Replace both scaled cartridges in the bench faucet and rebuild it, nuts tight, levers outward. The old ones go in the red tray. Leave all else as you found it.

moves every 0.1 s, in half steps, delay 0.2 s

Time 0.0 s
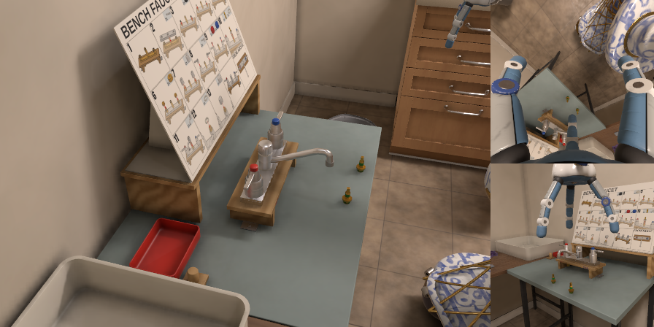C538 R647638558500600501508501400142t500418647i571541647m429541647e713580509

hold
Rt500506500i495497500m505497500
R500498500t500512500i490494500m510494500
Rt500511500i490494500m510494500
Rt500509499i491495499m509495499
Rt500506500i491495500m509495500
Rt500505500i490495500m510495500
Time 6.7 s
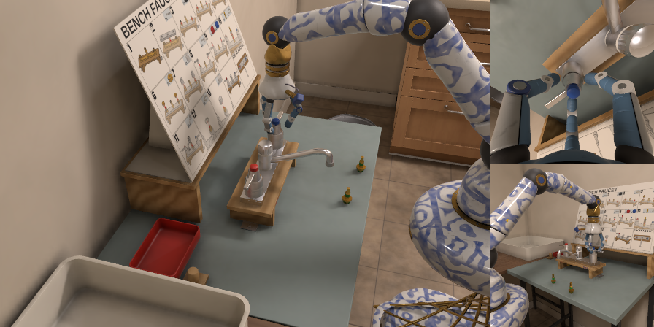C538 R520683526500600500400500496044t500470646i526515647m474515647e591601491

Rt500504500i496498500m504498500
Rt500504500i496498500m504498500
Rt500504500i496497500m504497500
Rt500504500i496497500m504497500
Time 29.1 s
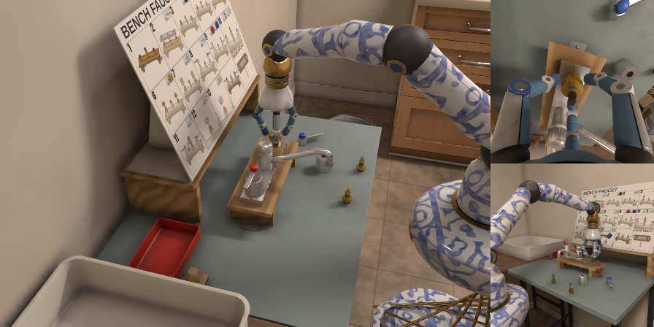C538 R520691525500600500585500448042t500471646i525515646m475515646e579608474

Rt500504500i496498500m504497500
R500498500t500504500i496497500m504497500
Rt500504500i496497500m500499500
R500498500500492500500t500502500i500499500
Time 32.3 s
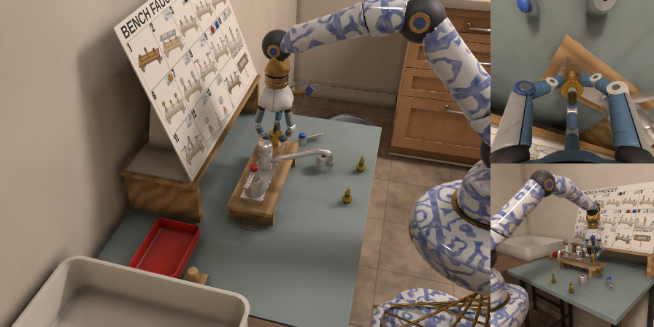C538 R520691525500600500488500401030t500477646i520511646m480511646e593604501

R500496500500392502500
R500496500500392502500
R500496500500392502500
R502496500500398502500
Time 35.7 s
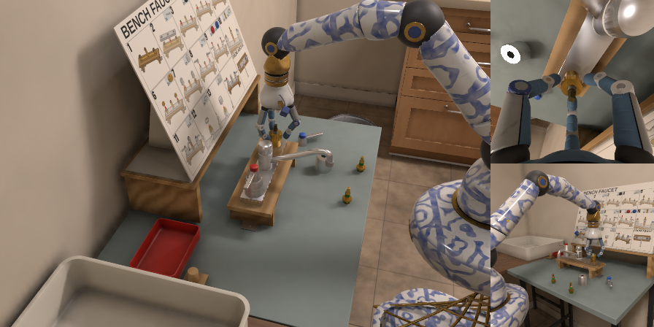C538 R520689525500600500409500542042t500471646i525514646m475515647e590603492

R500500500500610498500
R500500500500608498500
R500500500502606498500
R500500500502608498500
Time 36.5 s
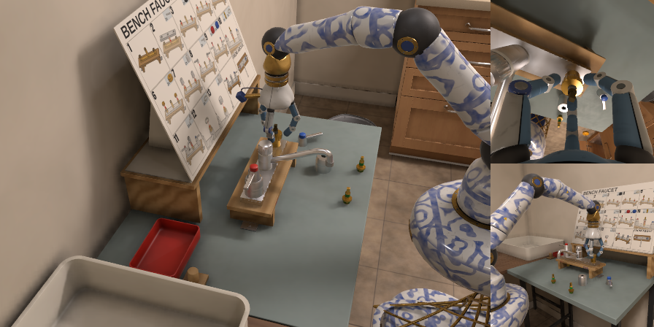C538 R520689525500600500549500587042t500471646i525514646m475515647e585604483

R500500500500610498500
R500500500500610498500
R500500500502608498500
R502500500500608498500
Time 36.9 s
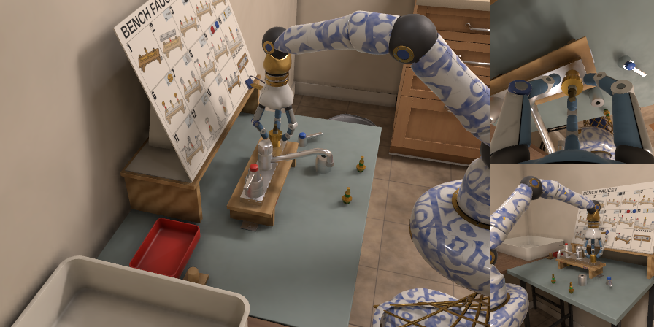C538 R520689525500600499597500524042t500471646i525514646m475515647e582605479

R500500500500600498500
R500500500500562498500
R500500500500522500500
hold
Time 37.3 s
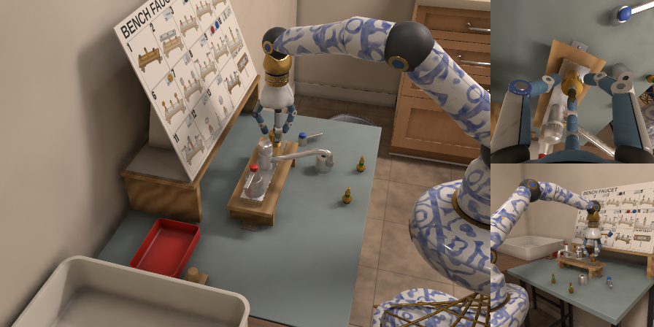C538 R520689525500600500587500451042t500471646i525514646m475515647e580607475

hold
hold
R500500500t500504500i496498500m505497499
R500502500m505497499
Rt500504500m505497500
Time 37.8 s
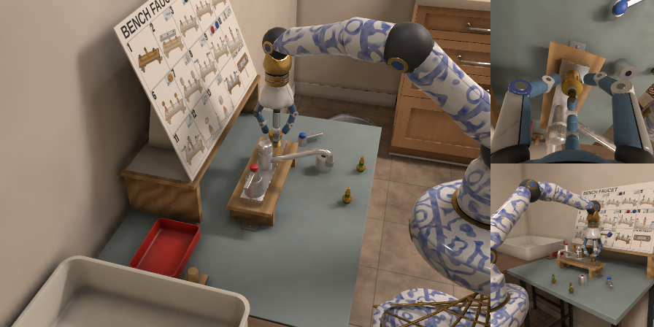C538 R520689525500600500585500448042t500471646i525514646m475515647e580607474

Rt500504500i496498500m504498500
Rt500505500m499501500
R500500500500494500500t500502499i497498499m504498498
R500500500500456500500t500508497i490494496m512493495
R500500500500414502500t500510495i487492493m515491493
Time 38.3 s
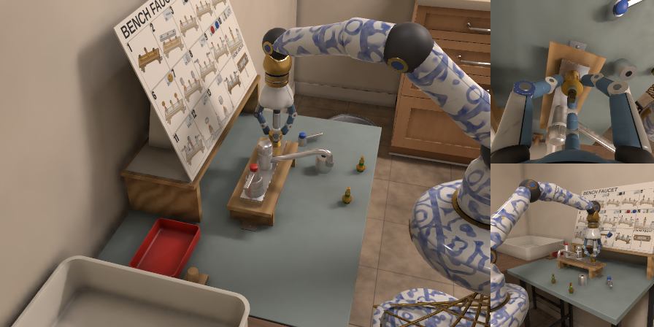C538 R520690525500600500586500448033t500476647i521512647m478512647e580608474

R500498500500394502500t500511495i487492493m515492493
R500498500500390502500t500511495i486491492m516492492
R500498500500392502500t500513494i484490492m518491491
R500498500500392502500i484489491m519490490
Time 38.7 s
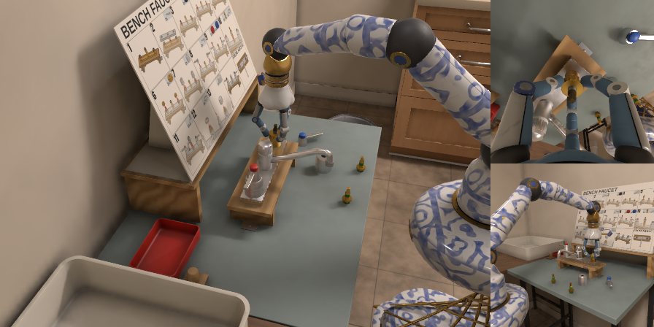C538 R520690525500600500600500499031t500477646i520512646m479511646e581606477

R500498500500390502500m519491491
R500498500500392502500t500513494
R500498500500392502500
R500498500500392502500
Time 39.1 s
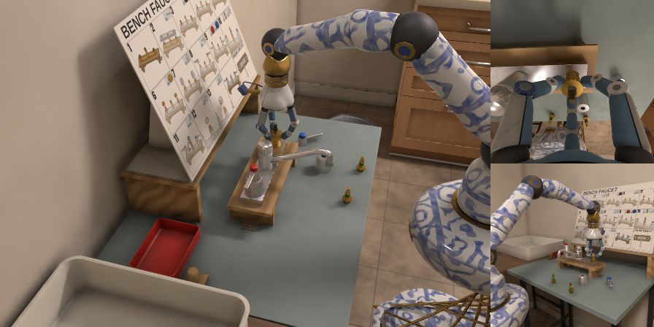C538 R520690525500600500569500572030t500477646i520512646m480511646e584605481

R500498500500392502500
R500498500498390502500
R500498500498390502500
R500498500500392502500
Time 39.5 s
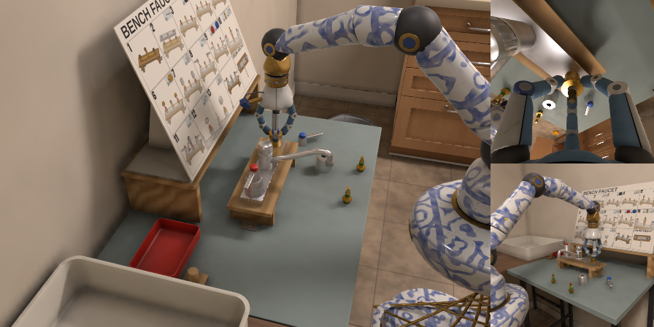C538 R520690525500600501495499600030t500477646i520512646m480511646e586603485

R500498500500392502500
R500498500498392502500
R500498500498392502500
R500498500500390502500
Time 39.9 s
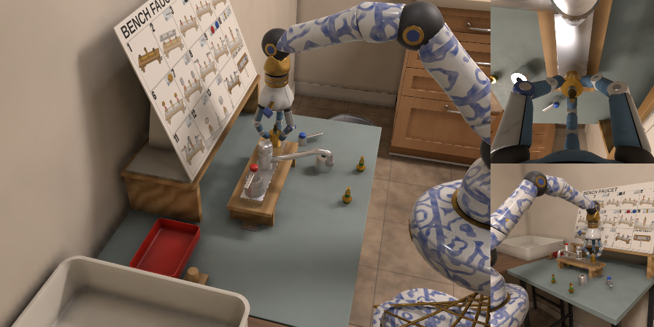C538 R520690526500600501423500564030t500477646i520512646m480511646e589603490

R500498500500390502500
R500498500500392502500
R502498500500392502500
R502498500500390500500
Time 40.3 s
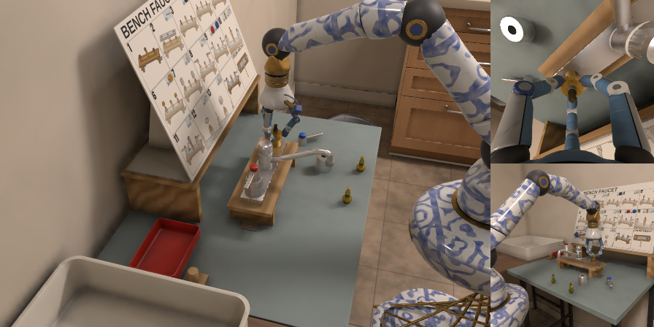C538 R520690526500600500401500488030t500477646i520512646m480511646e591603494

R500498500500390500500
R500498500500392502500
R502498500500392502500
R502498500500392502500
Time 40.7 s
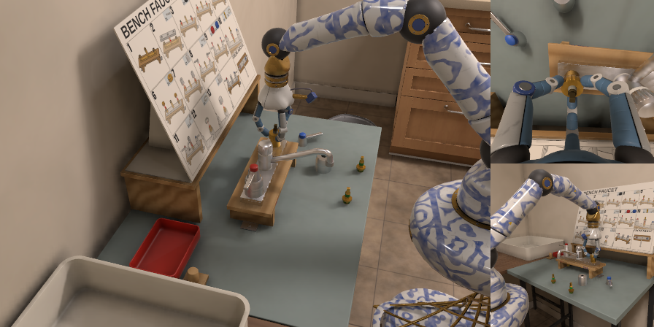C538 R520690525500600500441500419030t500477646i520512646m480511646e593603499

R500498500500392502500
R500498500500390502500
R500498500500392500500
R500498500500392502500
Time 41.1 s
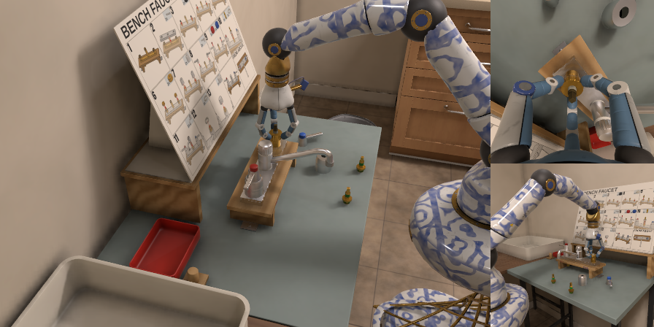C538 R520690525500600500518500402030t500477646i520512646m480511646e595604503

R502498500500392502500
R502496500500398502500
R500494500500436500500
R500490500500478500500
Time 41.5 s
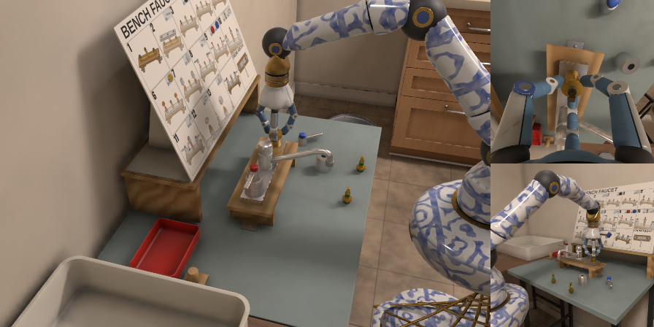C538 R520690525500600500584500446030t500477646i520511646m480512646e597606508

R500492500t500511495i486491493m515492493
Rt500509497i488493495m512493495
hold
hold
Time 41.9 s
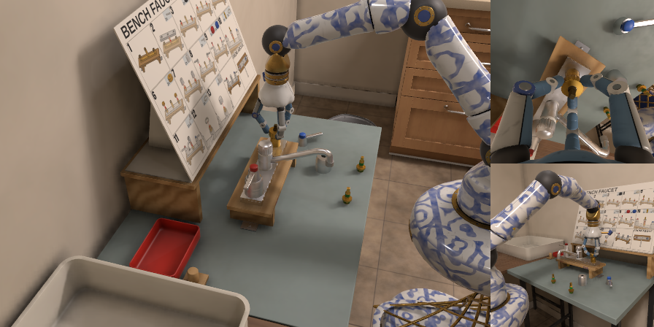C538 R520688525500600500596500472030t500477646i520511646m480512646e597607509

hold
R500482500500508500500
R500464500500516500500
R500444500500522500500
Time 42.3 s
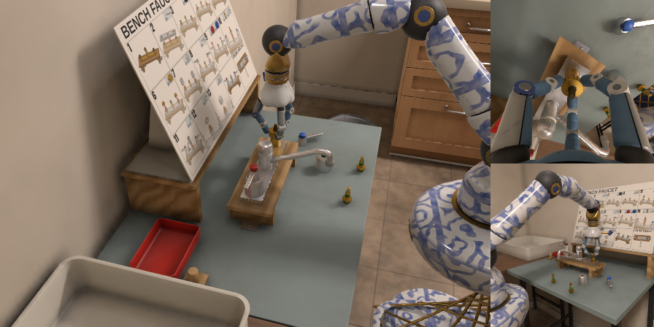C538 R520688526500600500596500472031t500476646i521511646m480511646e597607509

R504436502500524500500
R523452508500526500500
R546480517500526498500
R569510527500524498500t500511495i486492493m514492493
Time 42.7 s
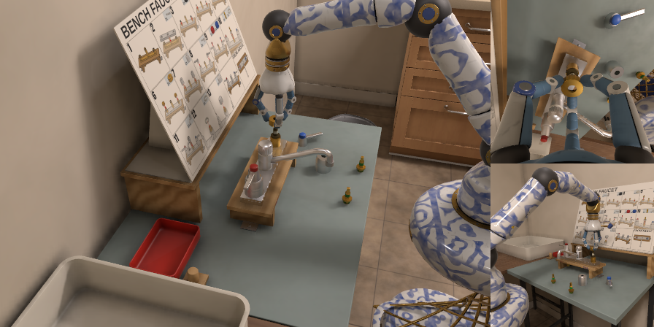C538 R520678526500600500591500458031t500476646i521511646m480511646e599604507

R584534531500524500500t500510496i488493495m512493495
R590550533500524500500i487493494m513492494
R588558533500526498500t500512495i485491493m515491493
R584562533500526498500t500513495i483490492m516490492
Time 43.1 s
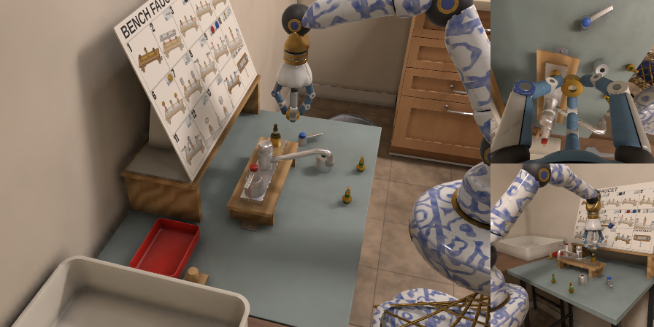C538 R534679531500600501581501441030t500477646i521511646m480511646e609597505

R582564532500524500500t500514494i483490491m517490491
R579568528500524500500
R573574527500524498500
R559580522500526498500
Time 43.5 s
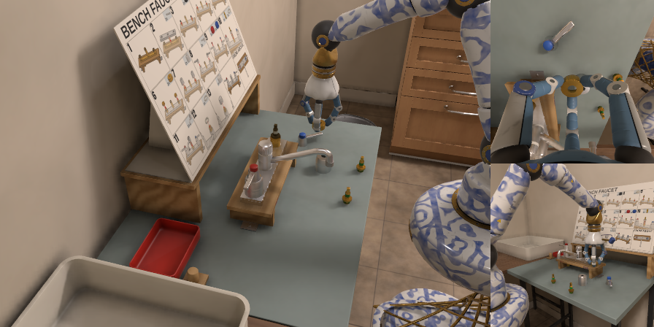C538 R552692538500600500568501427030t500477646i520511646m480511646e618593505

R544578518500524500500
R525562509500520500500
R510542503500514500500
R500522500
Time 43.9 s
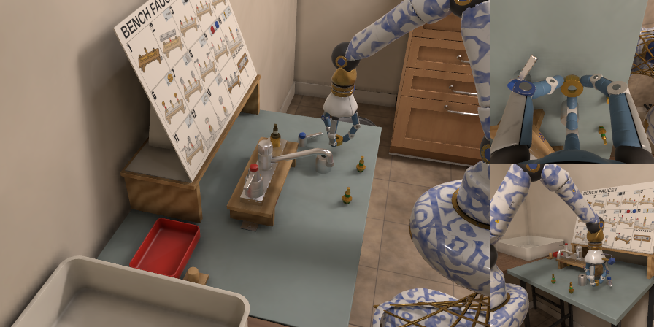C538 R566709543500600500554500416030t500477646i520511646m480511646e620595510

R498506500502502500500t500509496i489493495m512494495
hold
hold
Rt500510496
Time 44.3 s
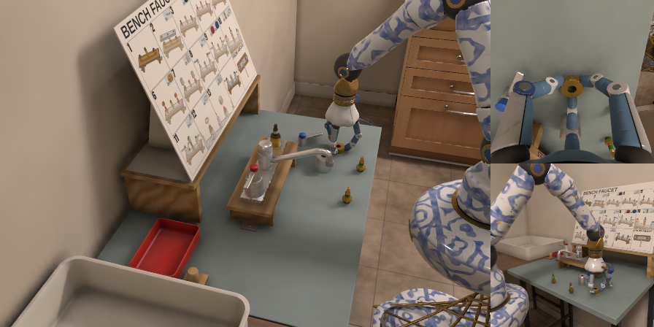C538 R567715543500600500548500412030t500476646i520511646m480511646e618597512

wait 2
Rt500505498i494497498m506497498
R500502500t500499500i499500500m500499500
R500500500i501500500m499500500
Rt500498500i501501500m499501500
Rt500498500i502501500m499501500
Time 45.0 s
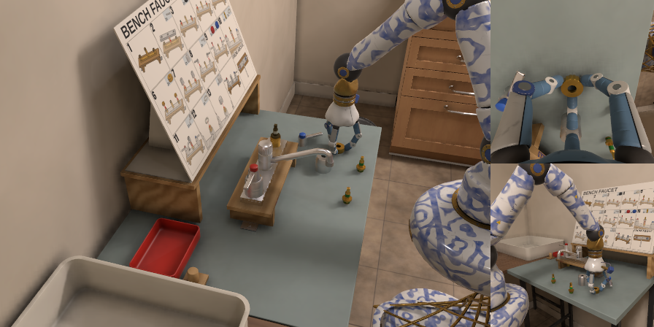C538 R567715543500600500548500412032t500475646i521511646m480511646e618597512

Rt500498500i502501500m498502500
R500498500t500498500i502501500
R500492500i502501500m497502500
R500470500498506502500t500499500i502502500
R498446498496514504500t500499500m498501500
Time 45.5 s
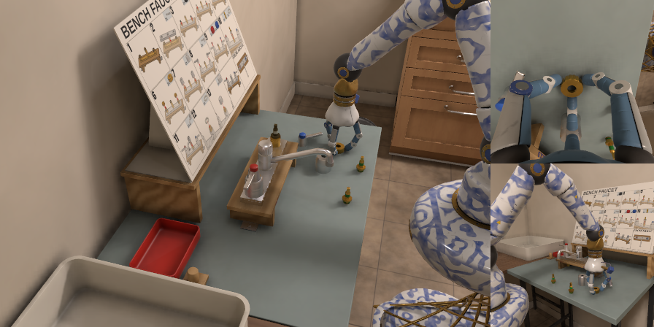C538 R567715543500600500548500412038t500472646i524513646m477513646e618597512

R485424495495522509500
R471414489493528511500t500499500m499501500
R456418482491530511500
R444426480491530509500
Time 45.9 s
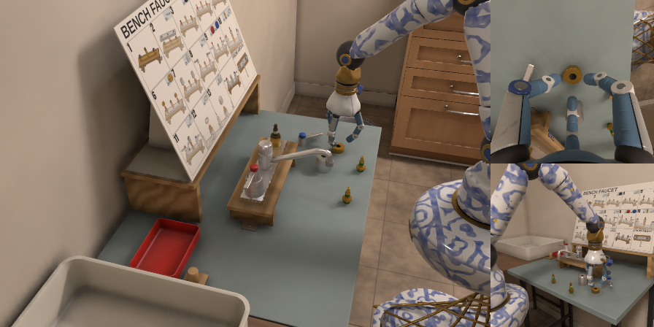C538 R565704543496600499539500408042t500471646i525514646m475514646e622593507

R431436475491530509500
R425446472491528509500
R420456470489528511500
R416464469489530511500
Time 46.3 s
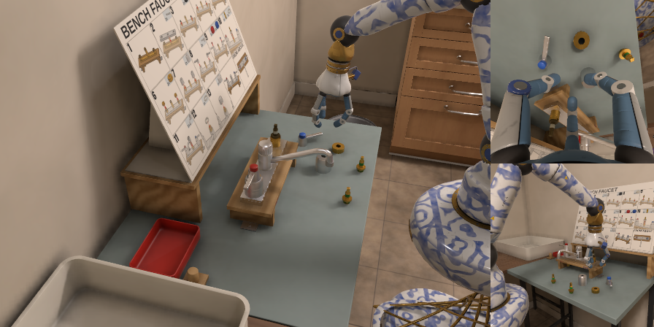C538 R553688538488599495517497401043t500470646i526515646m474515646e622590501

R414472467489530509500
R412482467487528509500
R421496472487528509500
R435508477487528509500
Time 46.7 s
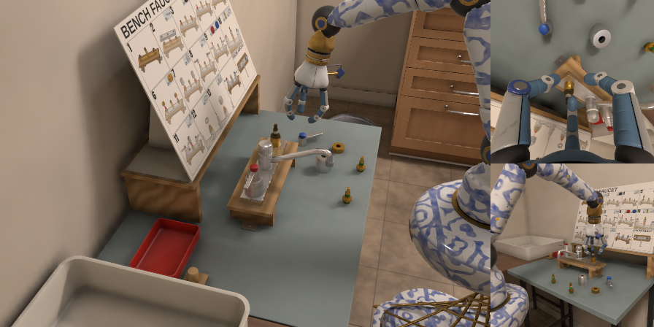C538 R535680531479597491495490401043t500470646i526515646m474515646e616591501

R460520484489524507500
R483526494491520507500
R498520500
hold
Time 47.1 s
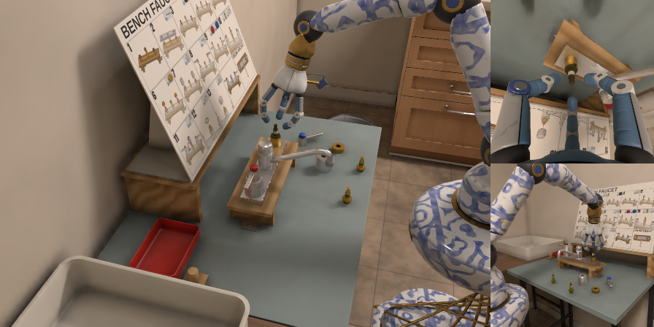C538 R521681526471595487477480405043t500470646i526515646m474515646e609595503

R500500500500500500500
hold
hold
R502502500t500502500i498499500m502499500
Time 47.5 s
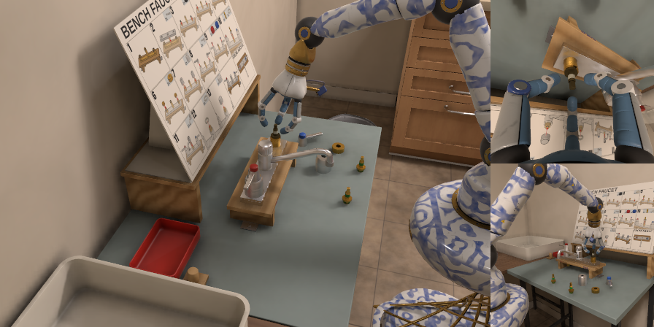C538 R520683526469594486473477407043t500470646i526515646m474515646e609596504

R504504500t500504500i496498500m504498500
hold
Rt500504500i496498500m504498500
Rt500504500i496498500m504498500
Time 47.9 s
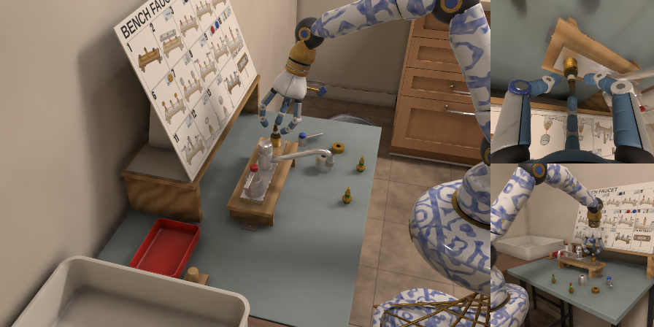C538 R520684526469594486473477407040t500472646i524514646m476514646e610596504

R500500500t500504500m504497500
Rt500504500i496498500m504497500
Rt500504500i496498500m504497500
Rt500504500i496498500m504498500
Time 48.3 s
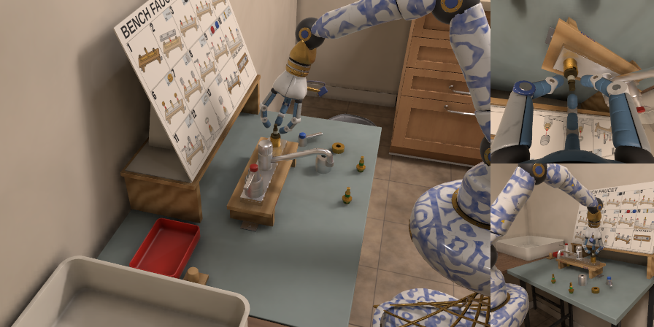C538 R520684526469594487473477407030t500477646i520512646m480512646e610595504

Rt500504500i496498500m504498500
Rt500504500i496498500m504498500
Rt500504500i496498500m504498500
Rt500504500i496497500m504498500
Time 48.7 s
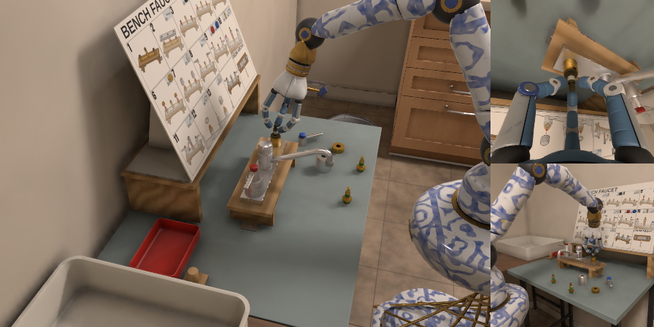C538 R521684526469594486473477407020t500482646i516509646m485509646e610595504

Rt500504500i496497500m504497500
Rt500504500i496497500m504497500
Rt500504500i496497500m505497500
Rt500504501i500500499m500500499
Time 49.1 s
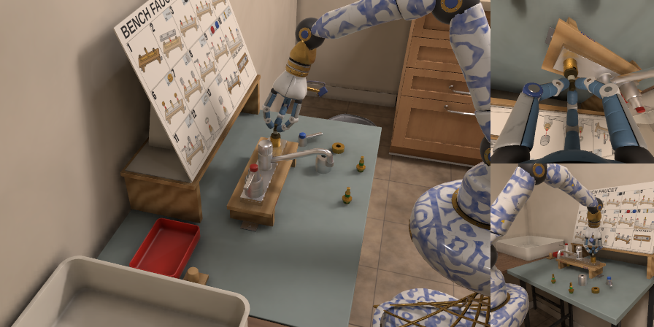C538 R520684526469594487473477407010t500487646i511507647m488507647e610595504

R500496500t500502499i496498498m505497497
R500470498500502500500t500505496i490495494m511494493
R499440494500504500500t500508494i485491491m516492491
R495420474500506500500i485492491
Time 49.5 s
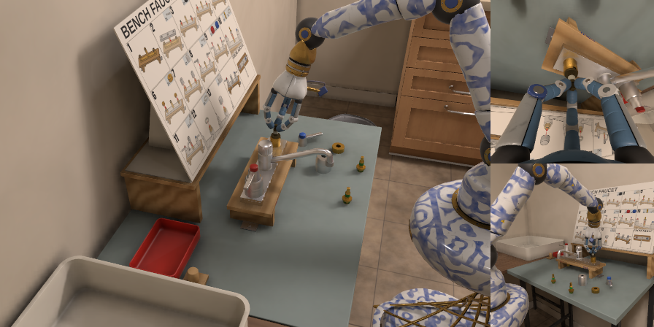C538 R521684526469594487473477407007t500490647i511506647m489506647e610595504

R487418451500506500500t500508496m513494493
R476438426500506500500i485494491m513495493
R467460411498508502500
R460484406498508502500
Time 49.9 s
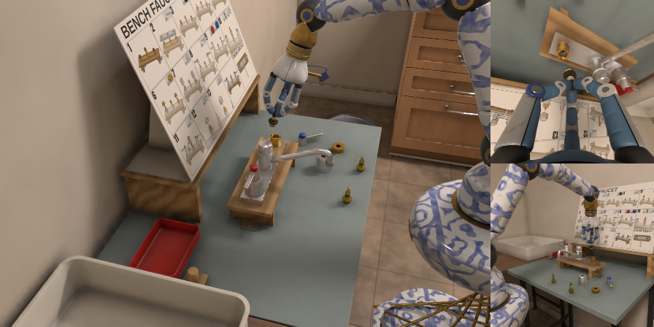C538 R519669520468594488469478408004t500490645i510504646m491504646e612591497

R456500404500508500500
R450512407500508500500
R444518409498508502500
R443524413498508502500
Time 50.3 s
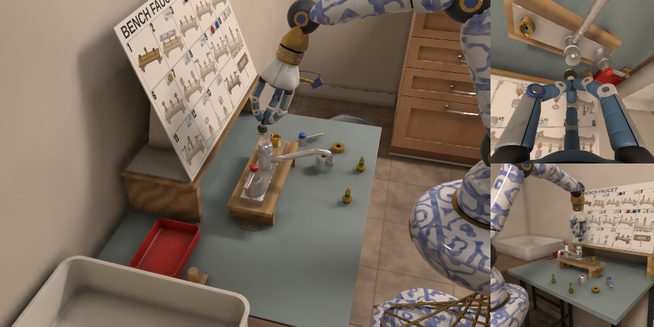C538 R511664500467594490463477410004t500491645i510504646m491504646e609589489

R441532416500508502500
R437536420500508502500
R434538424498508502500i485495492m514496492
R432540431498510502500
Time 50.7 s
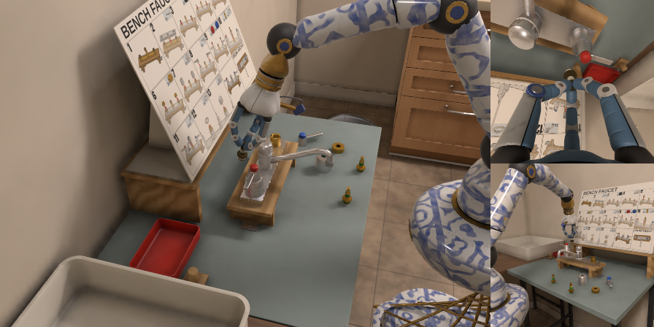C538 R498669481465593492458477412004t500491645i510504646m491504646e599593484

R431544433500510502500
R427546437500508502500
R426548441498508504500
R424552448498508504500i484496491
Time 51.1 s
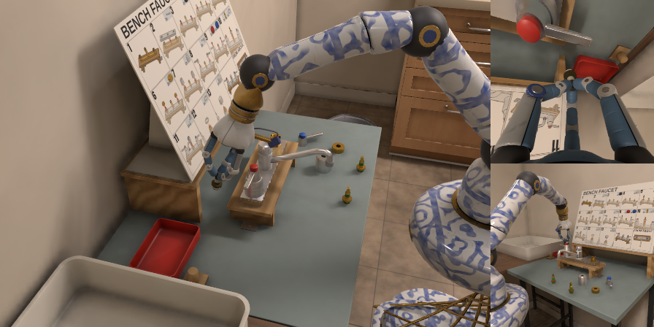C538 R483678465464593494452476415004t500491645i510504646m491504646e585603477

R427554455500508502500
R440550466500508502500
R458542478500508504500
R479522492
